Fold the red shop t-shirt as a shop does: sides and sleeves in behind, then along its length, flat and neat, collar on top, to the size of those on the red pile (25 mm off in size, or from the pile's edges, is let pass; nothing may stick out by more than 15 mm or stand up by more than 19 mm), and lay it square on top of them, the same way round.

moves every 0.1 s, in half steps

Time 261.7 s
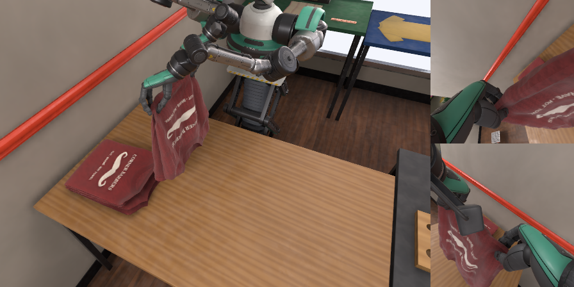C548 R481634459488596475401491515004t520541623i525560626m505559626r487553622l472554609e455592528 L458634410482591463597510477003t517458622i524440625m503440625r487444623l473444609e556627456

R484498515e493496514 L476498518 B500501512
R489498512500504500500e492498513 L481500515500504500500 B500500510
R489498509500504500500e492498510 L483498514 B500500509
R489500509e494498509 L484498513500504500500 B500501508
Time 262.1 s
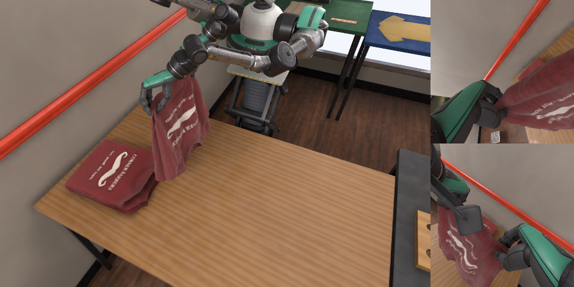C548 R481634459488596475402491515004t520541623i525560626m505559626r487553622l472554609e454591528 L458634411482591464597510478003t517458622i524440625m503440625r487444623l473444609e555625459

R491500508500502500500e496498508 L489498509 B500501507
R496498505 L493500507 B500500505
R497498502 L496498505500502500500 B500500503
hold
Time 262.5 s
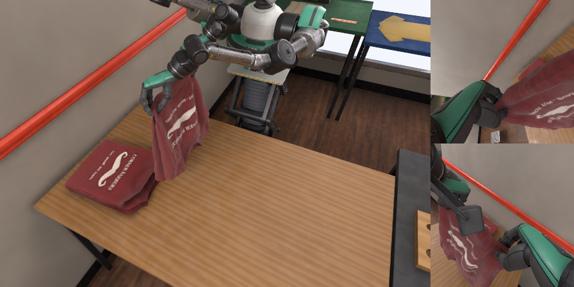C548 R481634459488596475401491514004t520541623i525560626m505559626r487553622l472554609e454591527 L459634410482591464597510478003t517458622i524440625m503440625r487444623l473444609e555624460

L497498502
R501498502
L501498502
hold
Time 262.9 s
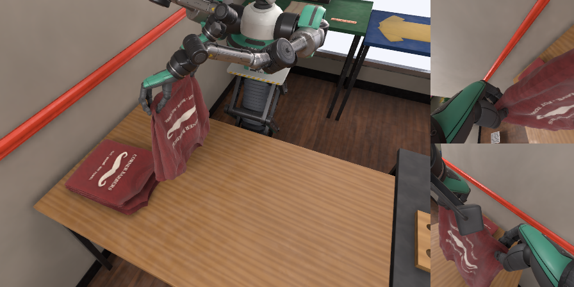C548 R481634459488596475401491514004t520541623i525560626m505559626r487553622l472554609e454591527 L458634411482591464597510477003t517458622i524440625m503440625r487444623l473444609e555623460

hold
hold
hold
hold
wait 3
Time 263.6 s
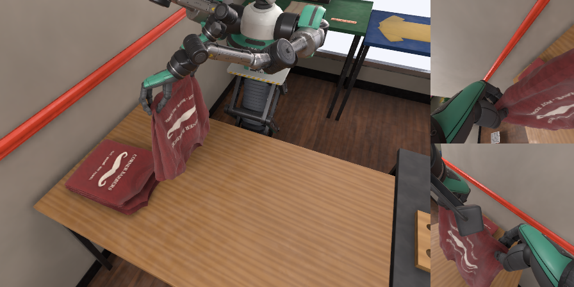C548 R481634459488596475401491514004t520541623i525560626m505559626r487553622l472554609e454591527 L458634411482591464597510477003t517458622i524440625m503440625r487444623l473444609e555623460

R500508500501500497500 L500508500501500497500
R502518499501500494500e499498503 L500518500499502496500
R502526499500502493500e502494503 L503526501498502494500
R504528499500502493500e502494503 L504528499497502492500e502500496
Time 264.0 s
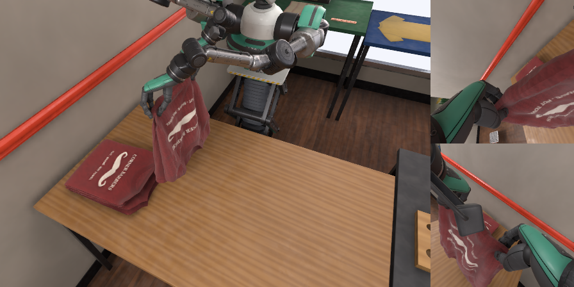C548 R481638459492597476401495515004t520541623i525560626m505559626r487553622l472554609e454591528 L459639410485592463597507476003t517458622i524440625m503440625r487444623l473444609e555624460

R506528498502502492500e504494502 L505528497499502491500e501496502
R508530497502500492500e508490502 L507530496500502493500e502496499
R508532494502500492500e512486499 L509532496500502493500e506504494
R510532493502500492500e513486498 L513532494500502493500e511506491
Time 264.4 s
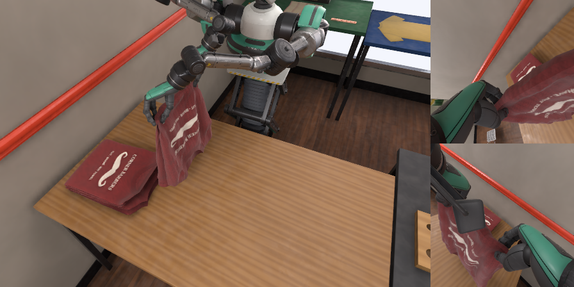C548 R483645458497597477401501516004t520541623i525560626m505559626r487553622l472554609e455589528 L460645409490592463597501475003t517458622i524440625m503440625r487444623l473444609e556624460

R513532494501502494500e511496491 L513532494500502493500e512508492
R514532493501502494500e507506486 L514532493e517510486
R516530492m500489495 L516530492499500498500e526512478
R519530492 L521530491499500498500e529514476
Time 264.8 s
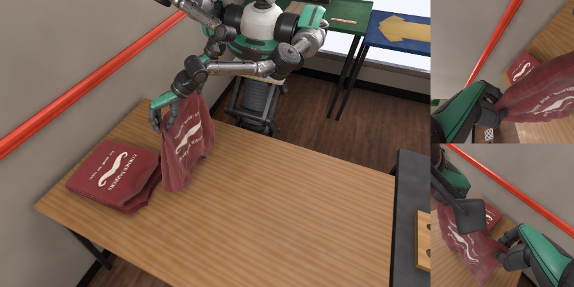C548 R486652456500598478401504517004t520541623i525560626m505559626r487553622l472554609e458589525 L463652408492592462597498475003t517458622i524440625m503440625r487444623l473444609e559626457

R525528491 L524528489
R530526487 L530526487
R535526484 L533526485
R537524483 L537524483
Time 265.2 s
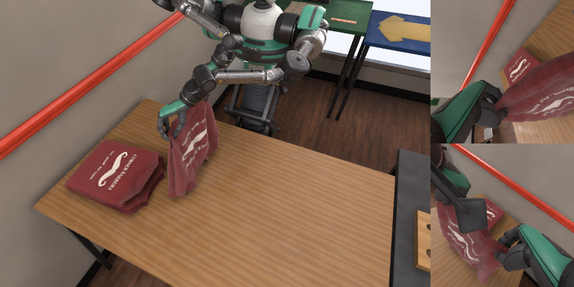C548 R493658453500598478401504517004t520541623i525560626m505559626r487553622l472554609e461591519 L469658405493592462597497474003t517458622i524440625m503440625r487444623l473444609e566631452

R537526483 L537524483
R535526484 L534524482
R532526486 L531524485502500499500
R531524485 L532526486
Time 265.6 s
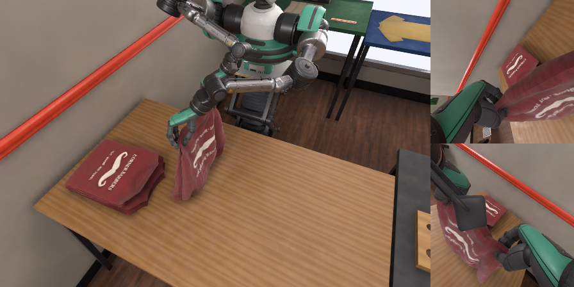C548 R500664450500598478401503517004t520541623i525560626m505559626r487553622l472554609e467594513 L476664401493592463597497474003t517458622i524440625m503440625r487444623l473444609e573635449

R531526485 L530526487
R532526486 L531526485
R530524487 L529524486
R528524488499498498500e526508481 L529522486
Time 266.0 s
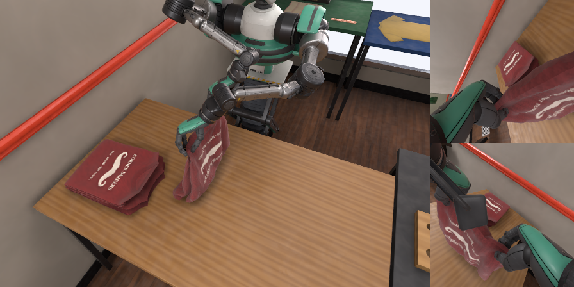C548 R506669446500598478401504517004t520541623i525560626m505559626r487553622l472554609e472597507 L483669398493593463597497475003t517458622i524440625m503440625r487444623l473444609e579639447

R527524490 L526522488
R524522489 L526522488
R524520489 L525522491
R524518489 L524520489
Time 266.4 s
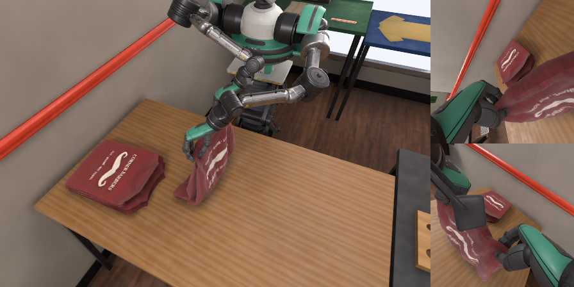C548 R511674444500598478401504516004t520541623i525560626m505559626r487553622l472554609e477600504 L488674396493593463597497475003t517458622i524440625m503440625r487444623l473444609e584642446

R523518492 L521518491
R519516492e513522484 L519516492
R517514493 L516514492
R514514493 L514512493
